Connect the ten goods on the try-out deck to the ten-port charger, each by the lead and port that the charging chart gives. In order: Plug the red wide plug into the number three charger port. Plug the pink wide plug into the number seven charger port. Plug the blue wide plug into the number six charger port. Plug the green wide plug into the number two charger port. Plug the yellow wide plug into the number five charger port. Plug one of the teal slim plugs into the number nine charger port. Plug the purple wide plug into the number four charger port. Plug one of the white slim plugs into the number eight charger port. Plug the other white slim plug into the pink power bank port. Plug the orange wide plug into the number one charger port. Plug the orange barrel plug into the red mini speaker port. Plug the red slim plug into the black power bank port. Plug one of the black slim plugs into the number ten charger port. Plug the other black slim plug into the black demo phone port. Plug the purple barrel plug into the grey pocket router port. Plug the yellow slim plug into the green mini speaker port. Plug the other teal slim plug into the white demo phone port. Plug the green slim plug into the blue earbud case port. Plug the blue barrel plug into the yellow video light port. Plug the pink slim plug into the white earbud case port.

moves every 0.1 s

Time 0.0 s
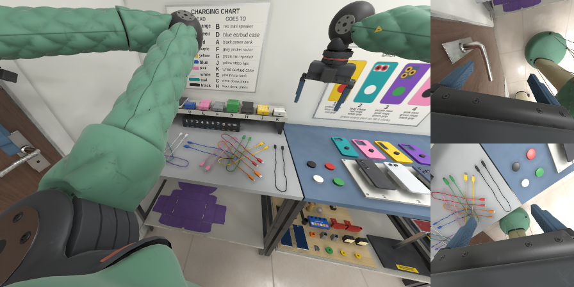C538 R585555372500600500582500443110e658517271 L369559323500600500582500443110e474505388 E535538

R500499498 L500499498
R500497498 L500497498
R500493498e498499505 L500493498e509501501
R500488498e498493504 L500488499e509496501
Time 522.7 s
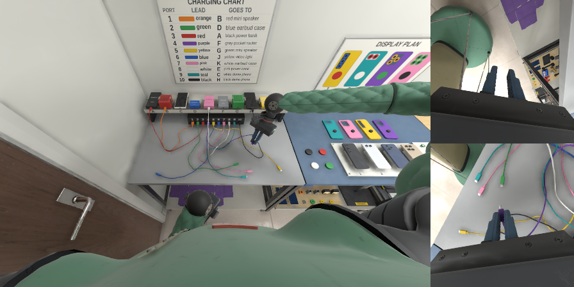C554 R547657365471592474434501575009e666559326 L498687287522597508563480575021e428676179 E491554

R480493519500538500500e502497499
R480493518500538500500e500498501
R480493519501538500500e498500503
R480493519501539500500e496502505
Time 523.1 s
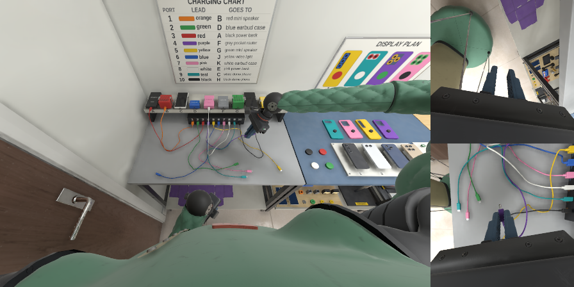C554 R539655374461592494484500599009e666558327 L498687287522597508563480575021e429676179 E491554

R480493519500538500500e494503508
R481494519500537500500e491505511
R480494520500538500500e488505515
R480493519500537500500
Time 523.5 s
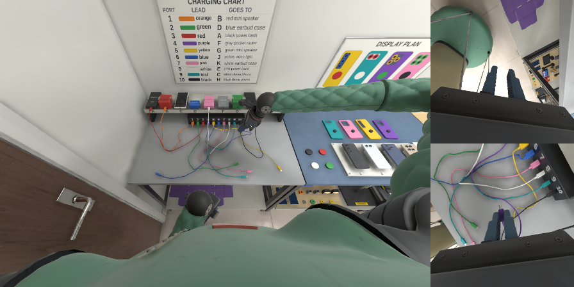C554 R531653383463592514538501592009e662560332 L498687287522597508563480575021e429676179 E491554

R479493520500538500500
R478493521501539500500
R477493524501539499500e471512529
R476493526500539500500e463511533
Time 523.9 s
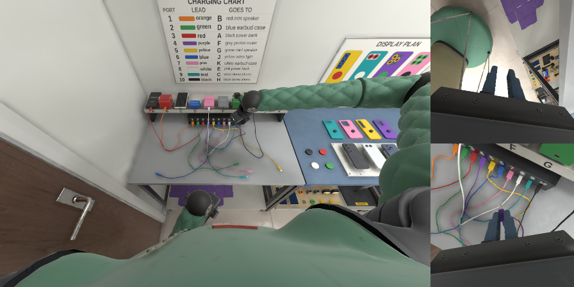C554 R521650392477592532582501557009e652565342 L498687287522597508563480575021e429676179 E491554

R475493530500539500500e460512534
R475495533500539500500e456514534
R479499537501534499500e456513531
R484504539501526499500e461511525
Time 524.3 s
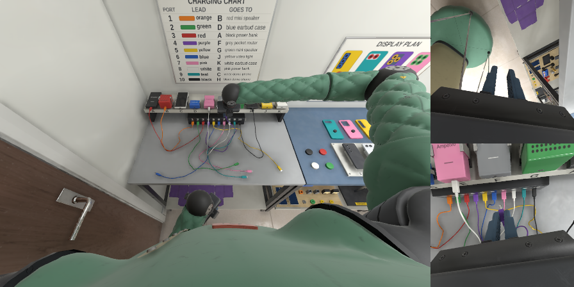C555 R513650407496592539600500509009e635570355 L498687287522597508563480575021e429676178 E491554

R492507534500515500500e475508515
R497506526e486505508
R500503514
R500500503501500500500
